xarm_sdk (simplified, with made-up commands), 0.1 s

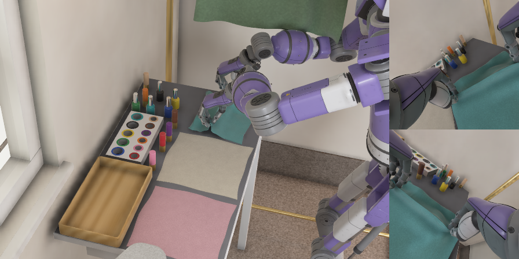R 504 -209 45, 0 0 -100, 100 1 0, 0, tips 12 43 123, 21 49 125, 3 52 125, -13 47 122. L 504 -26 45, -1 0 -100, -100 -1 1, 0, tips 15 -49 122, 21 -62 125, 4 -66 125, -12 -61 122. Base. Camera 205 1520 1281, 18 -76 -63, -96 -26 4
right.set_servo_cartesian([503.5, -209.3, 44.8, -179.8, -0.1, 90.5])
right.set_gripper_position(0)
right.move_thumb(12.1, 42.5, 122.5)
right.move_index(21.4, 49.4, 125.4)
right.move_middle(3.4, 52.4, 124.7)
right.move_ring(-12.7, 46.8, 121.7)
left.set_servo_cartesian([504.2, -26.5, 45.3, 179.5, 0.1, -89.3])
left.set_gripper_position(2)
left.move_thumb(15.2, -49.1, 121.8)
left.move_index(21.3, -62.3, 124.9)
left.move_middle(3.8, -66.2, 124.6)
left.move_ring(-12.5, -61.4, 121.8)
base.move(0.0, 0.0, 0.0)

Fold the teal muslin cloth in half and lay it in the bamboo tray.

right.set_servo_cartesian([503.8, -209.6, 61.5, -179.9, -0.1, 90.5])
right.move_thumb(16.8, 53.8, 118.4)
right.move_index(19.3, 37.7, 120.9)
right.move_middle(4.2, 48.5, 122.3)
right.move_ring(-12.7, 46.7, 121.7)
left.set_servo_cartesian([499.9, -25.8, 61.9, 179.5, 0.2, -89.2])
left.set_gripper_position(0)
left.move_thumb(17.1, -57.3, 118.3)
left.move_index(20.6, -53.9, 122.2)
left.move_middle(4.0, -64.7, 124.2)
left.move_ring(-12.5, -62.2, 121.8)
base.move(0.1, 0.0, 0.0)
